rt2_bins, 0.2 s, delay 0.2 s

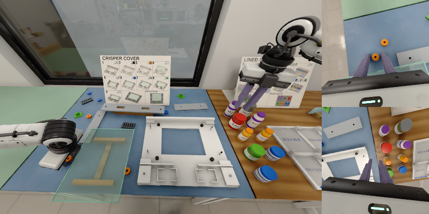R 479 -331 182, 0 0 -100, -33 -94 0, 24. L 313 407 18, 4 50 -87, 100 -8 0, 41. Base. Camera 151 2 497, 71 2 -71, 2 -100 0

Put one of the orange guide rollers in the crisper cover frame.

0 128 128 128 128 128 128 207 128 128 128 128 128 128 253 128 128 128
